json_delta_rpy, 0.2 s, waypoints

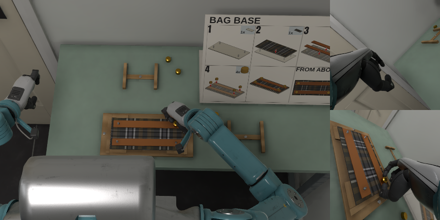R 445 -139 21, -1 0 -100, 81 58 0, 8, tips 13 30 106, 24 63 109, 6 44 70. L 504 274 119, 41 -7 -91, -89 16 -42, 19, tips 17 -23 106, 17 -70 108, 6 -43 74. Base. Camera -52 -124 1310, 39 2 -92, 3 -100 -1

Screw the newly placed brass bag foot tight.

{"right": {"position": {"x": 0.3, "y": -0.1, "z": 0.3}, "rotation": {"roll": 0.0, "pitch": -0.1, "yaw": 0.0}, "grip": 0.02, "thumb": {"thumb_x": -6.0, "thumb_y": 4.0, "thumb_z": 0.0}, "index": {"index_x": 3.9, "index_y": -5.7, "index_z": -1.1}, "middle": {"middle_x": 0.0, "middle_y": 0.0, "middle_z": -0.8}}, "left": {"position": {"x": 0.1, "y": -0.1, "z": 0.1}, "grip": 0.20, "thumb": {"thumb_x": -0.4, "thumb_y": 0.1, "thumb_z": 0.5}, "index": {"index_x": -0.3, "index_y": 0.1, "index_z": -0.7}, "middle": {"middle_x": 0.0, "middle_y": -0.1, "middle_z": 0.0}}, "base": {"forward": -0.1, "left": -0.2, "turn_left": 0.0}}
